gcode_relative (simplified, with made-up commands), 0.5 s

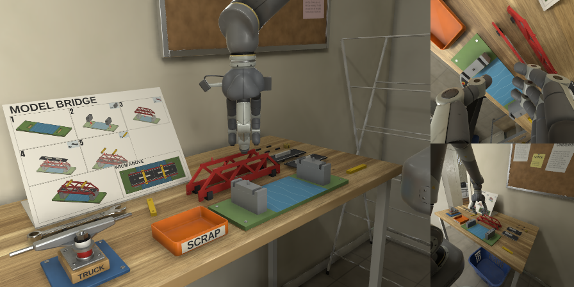R 515 178 152, 2 -1 -100, 70 -72 2, 39, tips 0 -32 175, 30 30 178, 0 30 178, -30 30 178. Camera -58 759 370, 73 -63 -27, -66 -75 -4

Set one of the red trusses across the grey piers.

G91 G1 X38.2 Y-33.1 Z-1.7 A-2.4 B-2.0 C30.7 S39.4
